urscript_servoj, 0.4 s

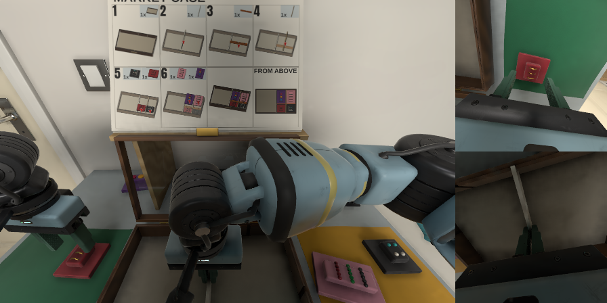R joints 130 9 -90 110 -84 88 -79, 383 35 48, 0 0 -100, -1 100 0, 5. L joints 132 69 -90 123 -83 95 -128, 428 322 69, 0 1 -100, 5 100 1, 60. Torso joints 292. Base. Head 0 32. Camera 238 0 414, 85 0 -53, 0 -100 0
servoj([2.2731, 0.1511, -1.5770, 1.9243, -1.4720, 1.5425, -1.3751]) # right
rq_move(244) # right
servoj([2.3100, 1.2087, -1.5645, 2.1545, -1.4540, 1.6647, -2.2380]) # left
rq_move(116) # left
set_torso([0.292])
set_base([0.000, 0.000, 0.0000])
set_head([0.0004, 0.5602])

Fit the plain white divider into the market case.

servoj([2.2522, 0.1501, -1.5981, 1.9277, -1.5001, 1.5266, -1.3709]) # right
rq_move(255) # right
set_head([-0.0012, 0.5611])
